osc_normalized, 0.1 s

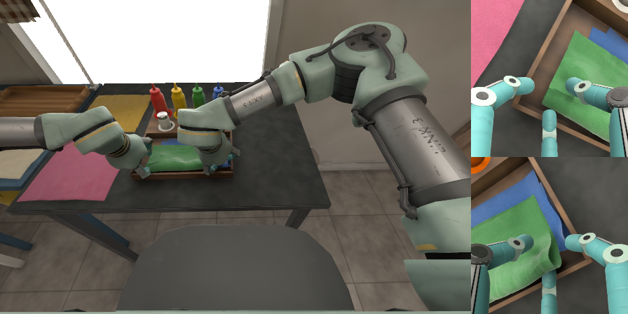R 476 49 58, 42 -8 -90, -79 -52 -33, 42, tips 0 -29 147, 25 14 147, -25 14 146. L 466 282 56, 42 9 -90, 81 -49 32, 42, tips 0 29 147, 25 -14 147, -25 -15 146. Base. Head 0 50. Camera 103 2 512, 64 0 -77, 0 -100 0

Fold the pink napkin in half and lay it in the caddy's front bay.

[0.000, 0.000, 0.000, 0.000, 0.000, 0.000, 0.41, 0.000, 0.000, 0.000, 0.000, 0.000, 0.000, 0.000, 0.000, 0.000, 0.000, 0.000, 0.004, 0.000, 0.000, 0.000, 0.40, 0.000, 0.000, 0.000, 0.000, 0.000, 0.000, 0.000, 0.000, 0.000, 0.000, 0.000, 0.000, 0.000, 0.000]
